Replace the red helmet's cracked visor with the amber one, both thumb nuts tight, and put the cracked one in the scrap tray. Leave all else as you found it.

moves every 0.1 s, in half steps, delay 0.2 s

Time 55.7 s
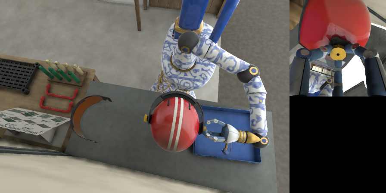C569 R566698285402500520498401486027t500479645i519513645m483512645e623680352

R502502499612500474500e494462487
R502502499613500476500
R503502501613500476500
R503502501612500474500
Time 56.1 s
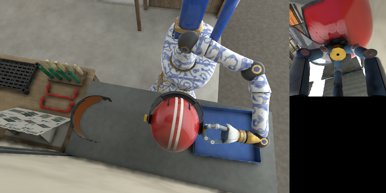C569 R566698285402500519484444419027t500479645i519513645m482511645e622671349

R503502501610502475500
R503502501613500476500i469477475m532481475
R503502501613500476500
R503502501612500474500e482472482
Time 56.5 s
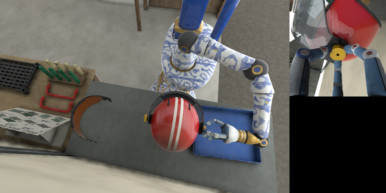C569 R566698285402500519481524405027t500479645i518513645m482511645e619662345

R503502501610502475500
R504502503613502476500
R504502503613500476500
R504500503613500476500
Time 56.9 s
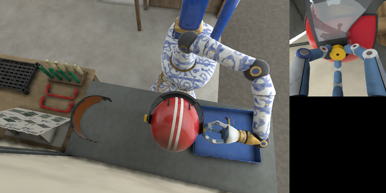C569 R566698285402500519491588453027t500478645i518512645m482510645e615656341

R504500503613500476500i470478476
R504500503611502477500e479486484
R504500503611502477500
R504500503611500477500
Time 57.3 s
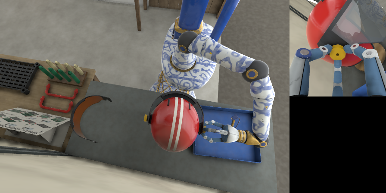C569 R566698285402500519506594533027t500478645i519512645m482511645e610651337

R505498502613500476500e480490483
R504498500613502476500e491500491
R503500501613502476500e500502500
R503500501611500477500e499500498
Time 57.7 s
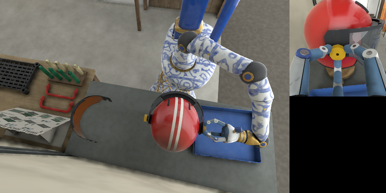C569 R566698285402500520519529594027t500478645i519512645m482511645e606649334

R504500500611500477500
R504500500605500478500i470477476m531481476
R504500500568500485500
hold
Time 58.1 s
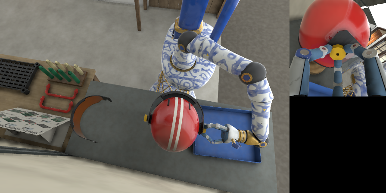C569 R566698285402500519517459590027t500478645i519512645m482511645e603648332

R504500498504502500500
hold
hold
R500500500500500500500
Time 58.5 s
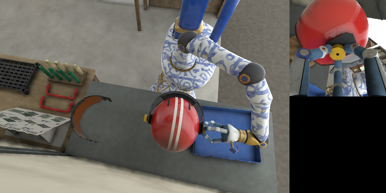C569 R566698285402500520517448584027t500478645i519511645m482511645e603648332

hold
hold
R502500499
R500500500500500500500
hold
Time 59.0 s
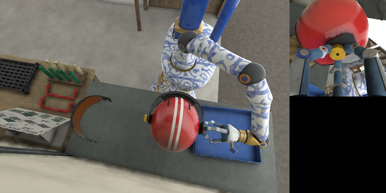C569 R566698285402501519516448584027t500478645i519511645m482511645e602647332

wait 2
Rt500526485i470479477m529481477
R502500499495500503500t500513494i485488491m516490491
R504500500491502504500t500499500i500500501m501500500
R504500498487502504500i501500500m499500500
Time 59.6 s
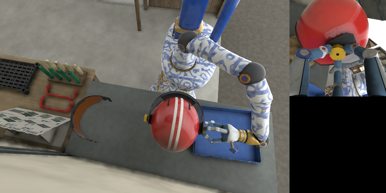C569 R566698285402501519516448584028t500478645i519511645m482511645e603647332

R502500499484500503500t500499500i501501500m499501500
R500500500474500506500t500499499i501501499m499500499
R500500500462500509500t500497499i502501499m498500499
R500500500432500515500t500495500i504503500m494502500
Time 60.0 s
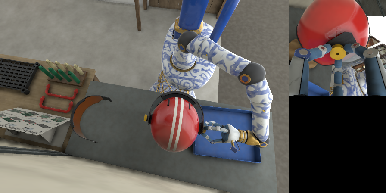C569 R566698285402500519517459590033t500475646i522512646m480513646e603648332

R498500501405500520500t500495501m493502501
R498500501391500522500i503502501m495502501
R500500500387500524500
R500500500387500524500e528518520
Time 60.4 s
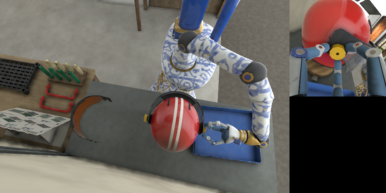C569 R566698285402500519518531593044t500470646i525515646m474515646e607649335

R500500500389502523500
R500500500389500523500
R500500500390500525500
R498498501388500526500e526526521
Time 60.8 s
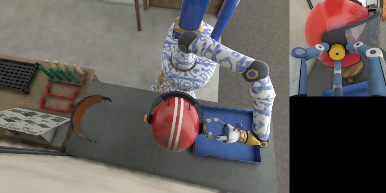C569 R566698285402500519508591540044t500470646i526515646m474515646e612653339

R498498501387500524500
R500500500389500523500
R500500500389500523500
R500500500389500523500e522534523
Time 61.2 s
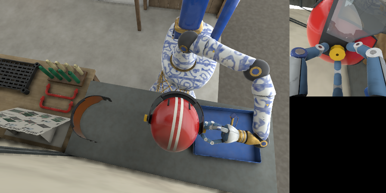C569 R566698285402500520494595470044t500470646i526515646m474515646e617658343

R500500500387500524500
R500500500388500526500
R498498501390500525500
R498498501389500523500
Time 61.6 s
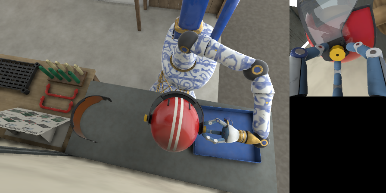C569 R566698285402500519482541411044t500470646i526515646m474515646e621666347

R500500500387500524500
R500500500387500524500e510552515
R500500500390500525500
R500500500390500525500
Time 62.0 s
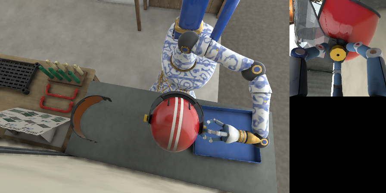C569 R566698285402500520482460410044t500470646i526515646m474515646e623674350

R499500498390500525500
R500498500389500523500
R498498501387500524500e497550512
R498500501388500526500
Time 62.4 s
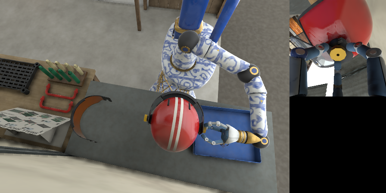C569 R566698285402500519494406468044t500470646i526515646m474515646e623684352

R500500500390500525500e496526502
R500500500390500525500e499504498
R498500501389502523500e498504501
R500500500387502524500e496514500
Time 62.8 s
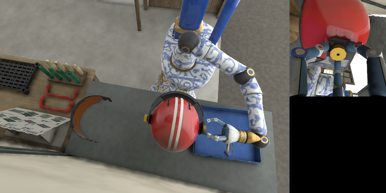C569 R566698285402500519509412547044t500470646i526515646m474515646e622690353

R500498500396500524500
R500500500435500516500
R498500501474500506500
hold
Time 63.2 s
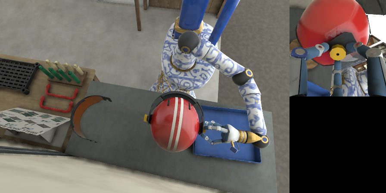C569 R566698285402500519518464592044t500470646i526515646m474515646e621694354

hold
R500500500504500498500t500501500i498499500m502499500
R500500500508500498500t500507500i493496500m507496500
R500500500510500497500t500511500i491495500m510495500
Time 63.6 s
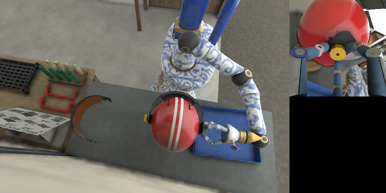C569 R566698285402500519518465592043t500470646i525515646m474515646e621694354

R500500500514500497500t500502500i496497499m504498499
R500500500524500495500t500511496i484491493m515492493
R500500500538500491500t500521489i472483481m527485482
R500500500566500485500t500528484i465479473m534481475
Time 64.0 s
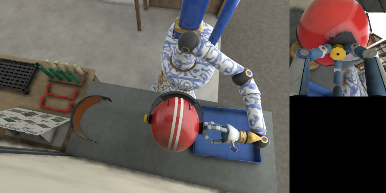C569 R566698285402500520518455587031t500477646i520512646m480511646e622693353

R502500499595500480500
R502500499608500476500i468478475m532482477
R502500499612500474500t500525486
R502500499614498473500e504456494
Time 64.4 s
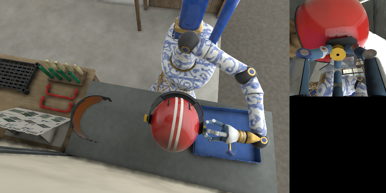C569 R566698285402500520510411545027t500479645i518513646m482511645e623685352

R502500499614498473500i469477475
R503502501612500474500
R503502501613500476500
R503502501613500476500
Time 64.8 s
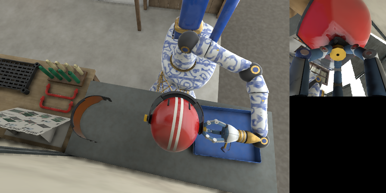C569 R566698285402500519493406466027t500479645i518513646m482511645e623676351

R503502501612500474500
R503502501612500474500
R504502500612500474500e486466480
R503502501613502476500i469476475
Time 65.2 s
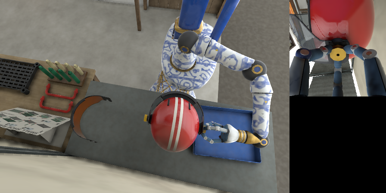C569 R566698285402500519482473405027t500479645i518513646m481511645e621666347

R503502501613502476500
R504502500614500473500
R505502502612500474500
R505502502613500476500e480476483
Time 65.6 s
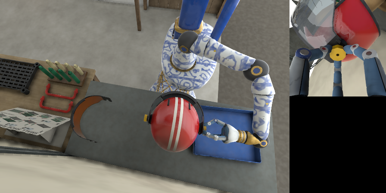C569 R566698285402500519483544412027t500479645i518513646m481511645e617659343

R504502503613502476500i470475475
R504500503613502476500
R505500502613500476500
R505500502613500476500
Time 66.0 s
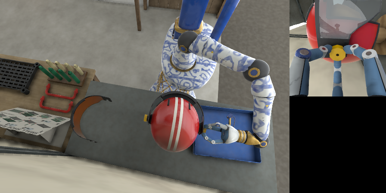C569 R566698284402500519495596473027t500478645i518512645m481510645e612654339

R505500502613502476500e479488484
R505498502613502476500
R505498502613500476500
R505498502613500476500e490494494
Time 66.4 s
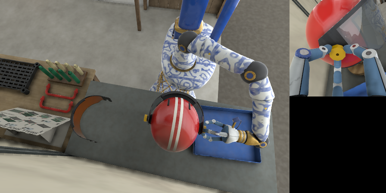C569 R566698285402500520510585552027t500478645i518511646m482510645e607650335

R504498500613500476500e503502501
R504498500611500477500t500526485i471476475m532483477e500500500
R504498500611500477500
R504498500613500476500
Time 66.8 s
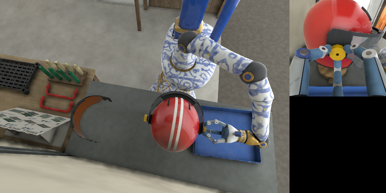C569 R566698285402500519519518597027t500478645i518511646m482510645e606649334

R506498499605500478500
R505498497567500487500
R504500498527500496500
hold
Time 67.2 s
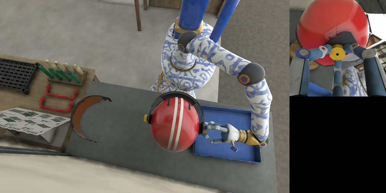C569 R566698285402500519517450585027t500478645i519511646m482510645e601647331

hold
R500500500
hold
Rt500527485i470475475m530483478
hold
